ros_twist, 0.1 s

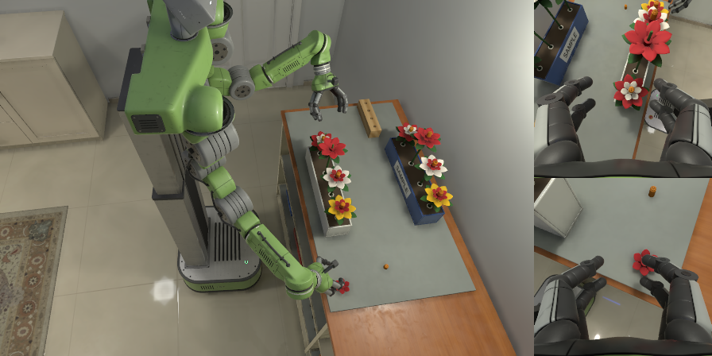R 444 -421 76, 54 31 -78, 49 -87 -1, 53, tips 18 -34 147, 18 35 147, -18 34 147, -18 -34 147. L 490 125 294, 22 -59 -78, -94 -35 0, 86, tips 18 51 147, 18 -51 147, -18 -51 147, -18 51 147. Base. Camera 179 -794 1314, 5 53 -85, 100 -6 2

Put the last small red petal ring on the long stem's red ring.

right_twist: {linear: {x: 0.165, y: -0.069, z: -0.046}, angular: {x: -0.04, y: 0.00, z: -0.42}}
right_gripper: {position: 0.052}
right_thumb: {thumb_x: 0.000, thumb_y: 0.000, thumb_z: 0.000}
right_index: {index_x: 0.000, index_y: 0.000, index_z: 0.000}
right_middle: {middle_x: 0.000, middle_y: 0.000, middle_z: 0.000}
right_ring: {ring_x: 0.000, ring_y: 0.000, ring_z: 0.000}
left_twist: {linear: {x: 0.004, y: 0.149, z: -0.068}, angular: {x: 0.00, y: 0.00, z: 0.00}}
left_gripper: {position: 0.086}
left_thumb: {thumb_x: 0.000, thumb_y: 0.000, thumb_z: 0.000}
left_index: {index_x: 0.000, index_y: 0.000, index_z: 0.000}
left_middle: {middle_x: 0.000, middle_y: 0.000, middle_z: 0.000}
left_ring: {ring_x: 0.000, ring_y: 0.000, ring_z: 0.000}
cmd_vel: {linear: {x: 0.000, y: 0.000}, angular: {z: 0.00}}
